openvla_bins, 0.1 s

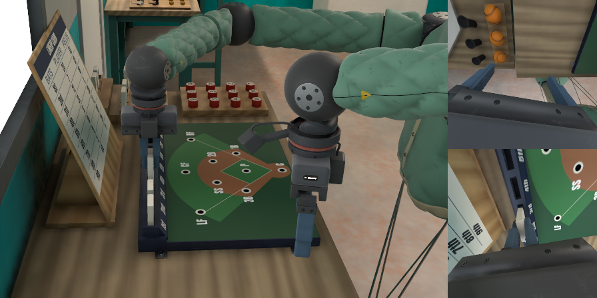R -155 27 1259, -3 89 45, 99 -2 11, 11. L 113 106 851, -4 89 46, 13 -45 88, 110. Base. Camera 1538, 4 -89 -45

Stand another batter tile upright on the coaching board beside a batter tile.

128 129 128 128 128 128 1 128 128 128 128 128 128 255 128 128 128
